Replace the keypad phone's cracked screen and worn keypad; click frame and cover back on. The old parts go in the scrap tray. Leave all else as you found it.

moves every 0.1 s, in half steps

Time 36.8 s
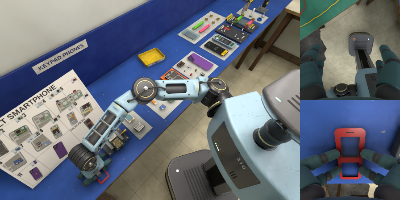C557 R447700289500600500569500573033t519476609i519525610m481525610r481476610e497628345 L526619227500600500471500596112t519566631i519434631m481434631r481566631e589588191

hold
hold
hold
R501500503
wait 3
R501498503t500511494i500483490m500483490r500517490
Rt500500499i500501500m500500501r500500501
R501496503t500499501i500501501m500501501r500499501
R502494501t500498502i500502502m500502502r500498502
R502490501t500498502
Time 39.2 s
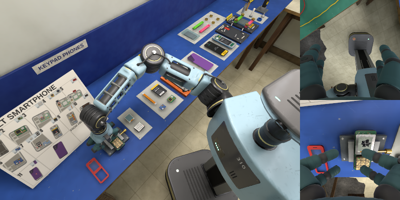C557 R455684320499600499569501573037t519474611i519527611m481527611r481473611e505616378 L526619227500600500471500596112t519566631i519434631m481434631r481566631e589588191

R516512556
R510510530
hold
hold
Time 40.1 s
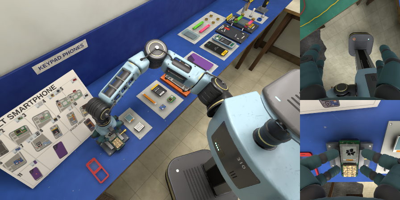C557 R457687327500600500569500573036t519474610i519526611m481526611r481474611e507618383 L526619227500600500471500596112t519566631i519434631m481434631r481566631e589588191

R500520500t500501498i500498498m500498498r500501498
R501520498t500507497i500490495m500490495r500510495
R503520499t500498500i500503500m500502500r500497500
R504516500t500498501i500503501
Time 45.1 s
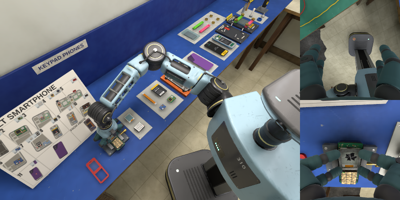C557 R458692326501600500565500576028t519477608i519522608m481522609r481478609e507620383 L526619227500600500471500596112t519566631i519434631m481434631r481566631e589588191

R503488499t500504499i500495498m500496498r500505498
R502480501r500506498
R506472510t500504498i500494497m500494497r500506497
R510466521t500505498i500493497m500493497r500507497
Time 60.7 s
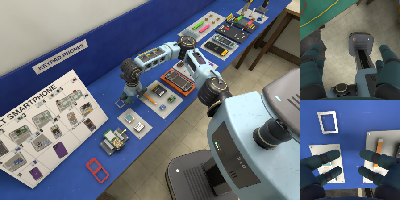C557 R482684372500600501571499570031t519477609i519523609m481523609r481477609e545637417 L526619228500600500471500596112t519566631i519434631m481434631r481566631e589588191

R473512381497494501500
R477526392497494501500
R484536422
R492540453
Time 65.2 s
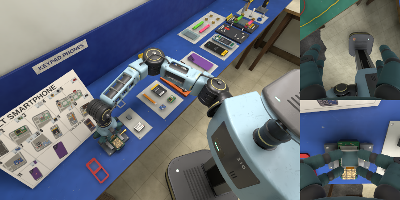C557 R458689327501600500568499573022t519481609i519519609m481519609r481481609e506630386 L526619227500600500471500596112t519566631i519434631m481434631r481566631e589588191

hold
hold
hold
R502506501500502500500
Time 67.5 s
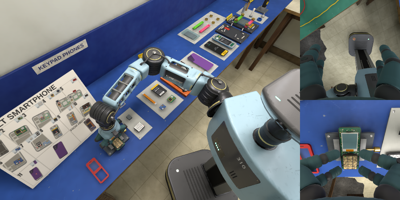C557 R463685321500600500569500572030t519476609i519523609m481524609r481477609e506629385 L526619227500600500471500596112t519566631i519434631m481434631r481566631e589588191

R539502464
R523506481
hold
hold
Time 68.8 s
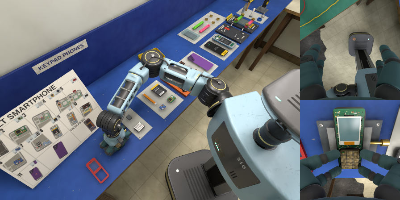C557 R467692318500600500569500572031t519476609i519524609m481524609r481476609e505631384 L526619227500600500471500596112t519566631i519434631m481434631r481566631e589588190

hold
R503500499t500505500i500495500m500495500r500505500
hold
Ri500495500m500495500r500505500
Rt500502499i500496498m500496498r500504498
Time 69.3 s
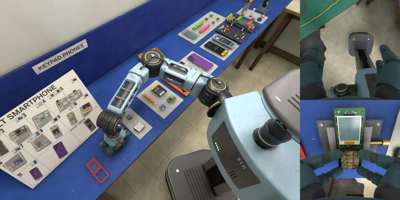C557 R467692318500600500569500572023t519481609i519520609m481520609r481480609e505631384 L526619227500600500471500596112t519566631i519434631m481434631r481566631e589588190

Rt500503498i500495497m500495497r500505497
R500498500t500504498i500495497m500494497r500505497
R500492500i500494497r500506497
R502484501t500505498i500493497m500493497
R503476504i500493496m500493496r500507496
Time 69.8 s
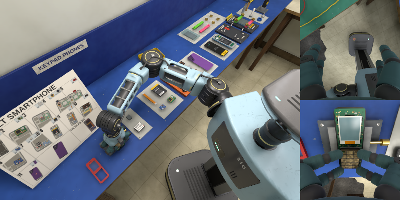C557 R467691318500600500569500572022t519481609i519519609m481519609r481481609e505631384 L526619227500600500471500596112t519566631i519434631m481434631r481566631e589588190

R507470517t500505497i500492495m500492495r500508496
R512466538t500506497i500491495m500491495
R522470572r500509495e538492558
R531480601500502500500t500507496i500490494m500490494r500510494e558498579
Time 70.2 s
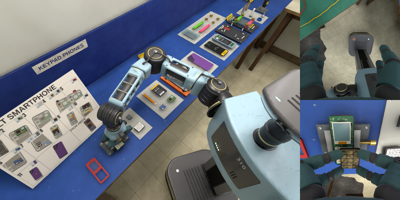C557 R468686322500600500569500572022t519481609i519519609m481519609r481481609e509629390 L526619227500600500471500596112t519566631i519434631m481434631r481566631e589588190

R537490620501504498500m500489494
R541496627501506498500i500489493m500488493r500511494
R542498629501506498500t500508495i500488492m500488492r500512493
R542498629501506498500i500487492m500487492
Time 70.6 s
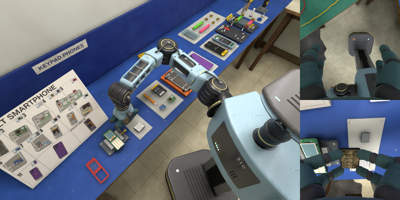C557 R474684343500600499571501571022t519481609i519519609m481519609r481481609e524632406 L526619227500600500471500596112t519566631i519434631m481434631r481566631e589588191

R539500630503506499500t500509494i500487491m500487491r500513491
R539500630503506499500i500486491m500486491
R540500628503506499500
R542498629503508499500t500510494i500485490m500485490r500514491
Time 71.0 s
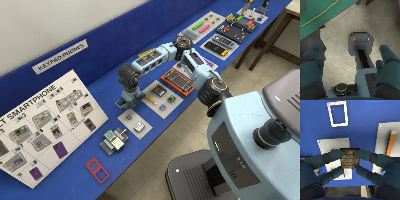C557 R481684367500600499573501568022t519481609i519519609m481519609r481481609e543637416 L526619227500600500471500596112t519566631i519434631m481434631r481566631e589588191

R542500629503508499500
R542500629501508498500e591528515
R539500630501506498500e583528509
R540500628501506498500e571526502
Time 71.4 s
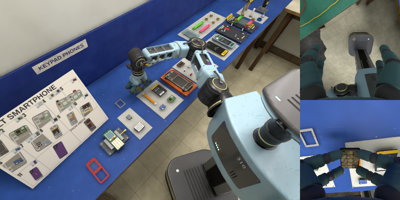C557 R489684393500600499577501564022t519481609i519519609m481519609r481481609e560641420 L526619228500600500471500596112t519566631i519434631m481434631r481566631e589588191

R540498628503506499500
R542500629503506499500
R542498629503506499500i500486490e548494498
R541500631503508499500e539488498
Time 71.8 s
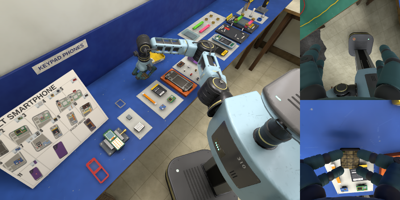C557 R496685416500600499579501561022t519481609i519519609m481519609r481481609e571644420 L526619228500600500471500596112t519566631i519434631m481434631r481566631e589588191

R541498631503508499500e530490498
R541498631503506499500t500509494e521494498
R542498629503506499500e510498498
R542500629504506502500
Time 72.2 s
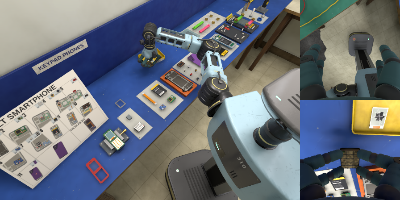C557 R503684440500600499582500558022t519481609i519519609m481519609r481481609e575642419 L526619228500600500471500596112t519566631i519434631m481434631r481566631e589588191

R541508627
R539518621503504499500
R530536594
R522552563e483506503
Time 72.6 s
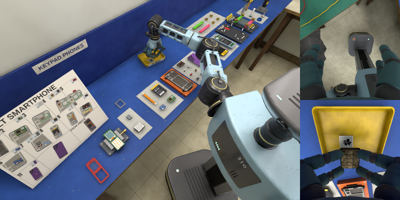C557 R510688461500600498583501555022t519481609i519519609m481519609r481481609e573641420 L526619228500600500471500596112t519566631i519434631m481434631r481566631e589588190

R512552533
R504542513
R503530504
R503522499
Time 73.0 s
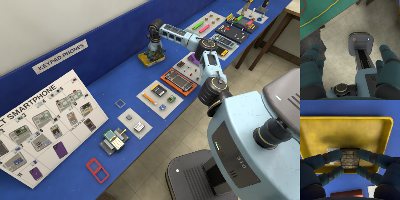C557 R511697465501600499583500555022t519481609i519519609m481519609r481481609e572642420 L526619228500600500471500596112t519566631i519434631m481434631r481566631e589588190

R503514499
R501508498
hold
hold
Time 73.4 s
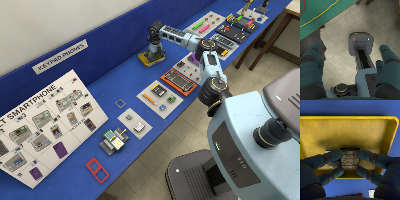C557 R511699465501600500583500555022t519481609i519519609m481519609r481481609e572642420 L526619228500600500471500596112t519566631i519434631m481434631r481566631e589588190

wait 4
Rt500505497i500492495m500492495r500508495
Rt500500499i500501500m500501500r500500499
Rt500498500i500502500m500502500r500498500
Rt500496500i500504500m500504500r500496500
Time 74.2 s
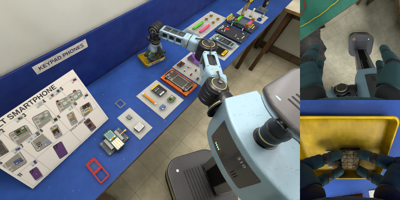C557 R511699465501600500583500555024t519480608i519520609m481520609r481480608e572642420 L526619228500600500471500596112t519566631i519434631m481434631r481566631e589588191

hold
Rm500503500
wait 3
R503496499t500499501
R503492499
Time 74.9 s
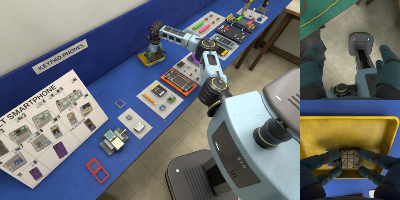C557 R511699465501600500583500555030t519477609i519523609m481523609r481477609e572642420 L526619228500600500471500596112t519566631i519434631m481434631r481566631e589588191

R503486499
R501474498502502501500
R502458496502504501500
R498442477500508500500e507498499
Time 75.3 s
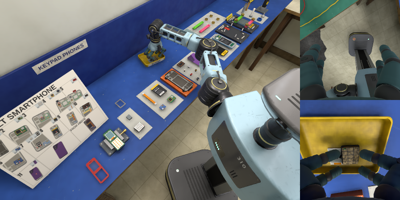C557 R511695465500600500584500555031t519476609i519523609m481523609r481477609e572642420 L526619228500600500471500596112t519566631i519434631m481434631r481566631e589588191

R494436445500514500500
R488444413500522500500
R486464392500528500500
R483484379497534501500e527494496
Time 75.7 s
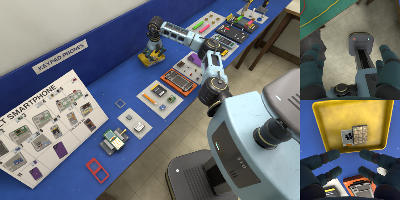C557 R509685452500600501590499544031t519476609i519523609m481523609r481477609e577641419 L526619228500600500471500596112t519566631i519434631m481434631r481566631e589588191

R482496372497538501500e517492497
R481500371497540501500e510496498
R482500369497540501500
R482500369496540500500
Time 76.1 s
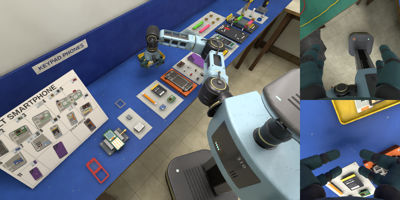C557 R505684429500600502598500521031t519476609i519523609m481523609r481477609e580641418 L526619228500600500471500596112t519566631i519434631m481434631r481566631e589588191

R483500370496540500500
R483500370496540498500e470504505
R483498370497540501500
R481498371497540501500
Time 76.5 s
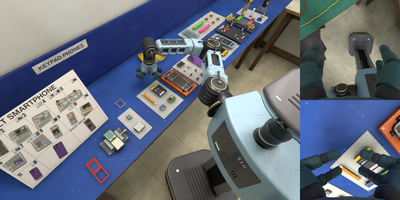C557 R501684406500600501600500497031t519476609i519523609m481523609r481477609e575640419 L526619228500600500471500596112t519566631i519434631m481434631r481566631e589588191

R481500371497540501500
R482500369498540499500
R483500370497540501500
R483500370497540501500
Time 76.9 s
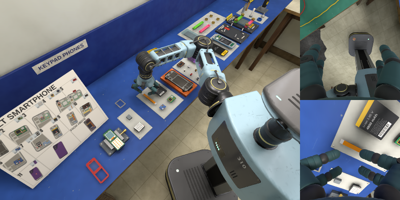C557 R497684383500600502596500472031t519476609i519523609m481523609r481477609e563638420 L526619227500600500471500596112t519566631i519434631m481434631r481566631e589588191

R483500370496540500500
R482500369496540500500
R481500371497538501500
R482504374497534501500
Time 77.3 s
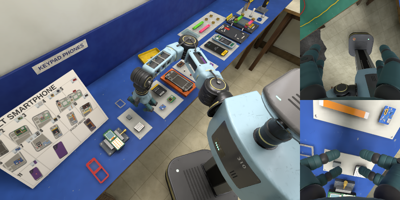C557 R494685360500600501586500449031t519476609i519523609m481523609r481477609e544636417 L526619227500600500471500596112t519566631i519434631m481434631r481566631e589588191

R483514379498528499500
R488526400498520499500
R492536433497514501500
R498532465497508501500
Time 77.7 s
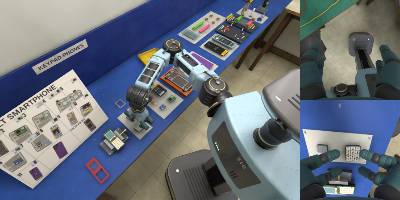C557 R491688342501600501578500437031t519476609i519523609m481523609r481477609e527635409 L526619227500600500471500596112t519566631i519434631m481434631r481566631e589588191

R501520485
hold
hold
hold
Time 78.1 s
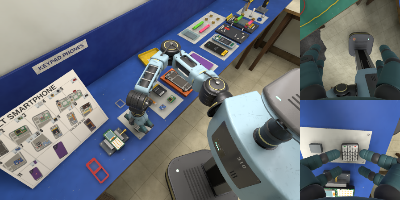C557 R491691340500600500577500436031t519476609i519523609m481523609r481477609e526636408 L526619227500600500471500596112t519566631i519434631m481434631r481566631e589588190

R503510499i500501500m500501500r500499501
R503520499500502500500e500496500 Le497502501
R503526499
R500526500
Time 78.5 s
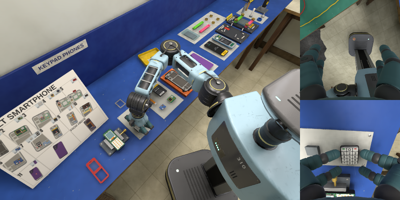C557 R491695340500600500576500436031t519476609i519524609m481524609r481476609e526636408 L526619227500600500471500596112t519566631i519434631m481434631r481566631e589588190

R500520500
R502516501
hold
hold
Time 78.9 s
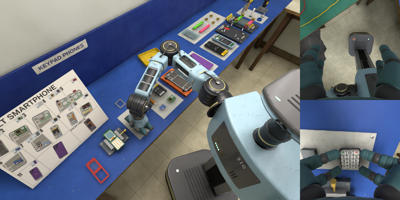C557 R491698340500600500576500436032t519476609i519524609m481524609r481476609e526636408 L526619227500600500471500596112t519566631i519434631m481434631r481566631e589588191

hold
Rt500505500i500495500m500495500r500505500
hold
Rt500505500i500495500m500495500r500505500
Rt500503498i500496498m500496498r500505497
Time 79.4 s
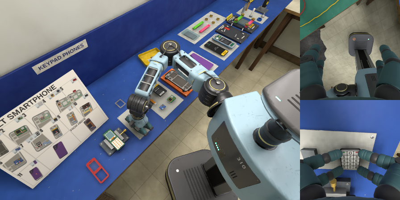C557 R491697340500600500576500436024t519481609i519520609m481520609r481480610e526636408 L526619227500600500471500596112t519566631i519434631m481434631r481566631e589588190

Rt500504498i500495498m500495497r500506497
R501498498t500504498i500494497m500495497r500506497
R501494498t500504498m500494497
R503484499t500505498i500493497m500493497r500507497
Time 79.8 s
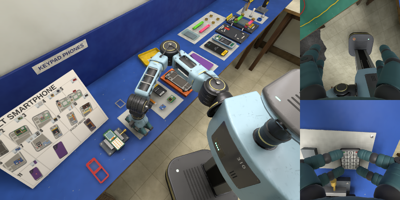C557 R490697340500600500576500436022t519482609i519520609m481520609r481481609e526636408 L526619227500600500471500596112t519566631i519434631m481434631r481566631e589588191

R502476501499498502500t500505497i500492496m500492496r500507496
R501470498499490502500r500508496
R497468496500478500500t500506497i500491495m500491495r500509495
R490462488500456500500t500506496i500490494m500490494
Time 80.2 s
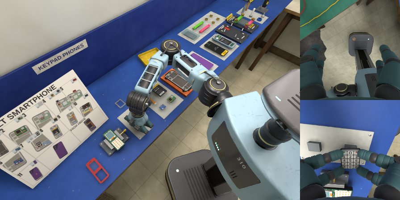C557 R490692340500600500580500440022t519482609i519520609m481520609r481481609e526635408 L526619227500600500471500596112t519566631i519434631m481434631r481566631e589588191

R478456477500436500500t500507496i500489494r500510494
R465460464500422500500i500489493m500489493
R452468453500416500500t500507495i500488492r500511493
R445482445500414500500t500508495m500488492
